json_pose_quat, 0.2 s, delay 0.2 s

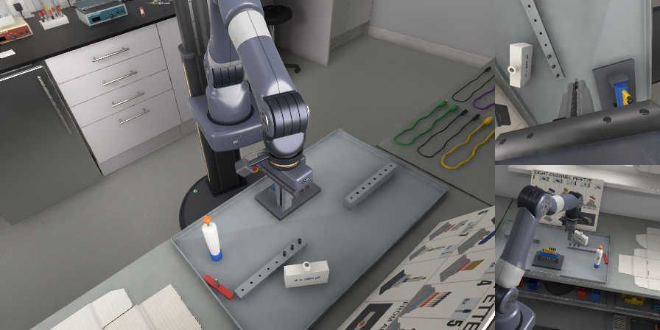R 575 -68 123, 0 0 -100, -97 -25 0, 6. Base. Camera 990 -292 669, -69 25 -68, 41 91 -8
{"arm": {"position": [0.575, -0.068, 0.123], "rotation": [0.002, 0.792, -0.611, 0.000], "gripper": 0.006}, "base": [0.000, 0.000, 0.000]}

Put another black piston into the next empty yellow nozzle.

{"arm": {"position": [0.505, -0.014, 0.145], "rotation": [0.002, 0.790, -0.613, -0.001], "gripper": 0.000}}
